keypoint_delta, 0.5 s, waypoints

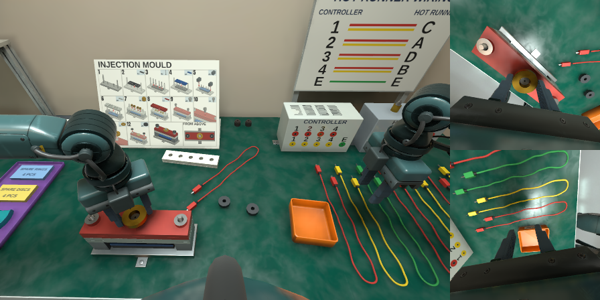R 323 385 287, 1 100 0, -1 0 -100, 40. L -191 400 234, 0 100 0, 88 0 48, 49. Base. Head 0 43. Camera 527, 0 68 73, 100 0 0

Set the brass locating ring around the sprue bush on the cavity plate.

R500500500 L500517500491499495508499505 B500500500
